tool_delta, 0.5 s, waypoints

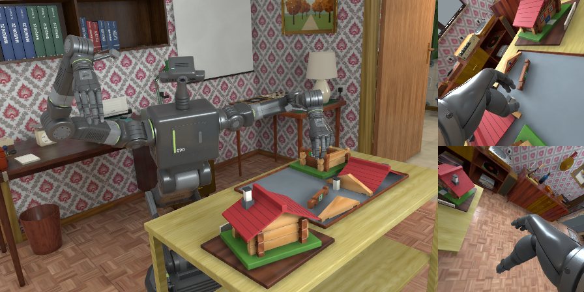R -384 237 1118, 0 100 0, 38 0 -93, 96, tips 15 -12 123, 21 106 124, 4 106 125, -13 107 122, -28 104 102. L 341 503 1377, -2 100 -1, -10 1 100, 31, tips 15 -24 124, 24 -70 126, 7 -69 125, -10 -40 66, -22 -39 59. Base. Camera 1445, -2 31 95, 100 7 0

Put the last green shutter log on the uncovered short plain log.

R500500500500500500500 L524412528500499431501t500501500m500500500r500500500l500500500 B500500500
